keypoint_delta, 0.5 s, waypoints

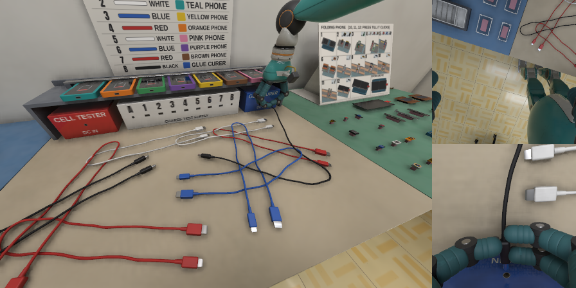R 188 219 482, -1 100 2, -95 0 -30, 3, tips 0 -10 128, 12 8 129, -12 11 130. L -406 -237 -60, 0 100 0, 85 0 53, 126, tips 0 75 145, 12 -74 147, -12 -74 147. Base. Head -32 39. Camera 254, 0 63 78, 100 0 0

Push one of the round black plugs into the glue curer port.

R498500507496500496505500498t500514491i500490494m500486492 L500499500500500501500501501 B500500500
